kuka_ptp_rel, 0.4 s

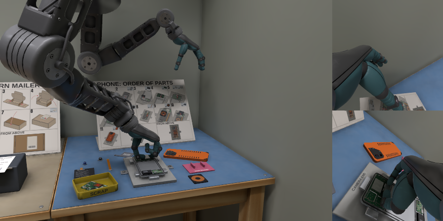R joints -29 7 -52 91 -61 -53 78, 173 21 21, 3 0 -100, 100 -1 3, 6, tips 18 32 107, 18 60 108, 7 45 64, -10 42 57. L joints -11 19 -8 139 6 -89 20, 402 220 328, 0 0 -100, -100 0 0, 96, tips 15 12 123, 21 -106 124, 4 -106 125, -13 -107 122. Torso joints 589. Base. Camera -23 -805 368, 30 93 -20, 95 -30 1

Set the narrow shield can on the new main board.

R: PTP_REL {A1 0.00, A2 0.00, A3 0.00, A4 -0.10, A5 -0.07, A6 0.04, A7 0.11}
R: GRIP(13.0)
R: SET_thumb({thumb_x 0.2, thumb_y -9.0, thumb_z 2.7})
R: SET_index({index_x -0.8, index_y 9.4, index_z 1.8})
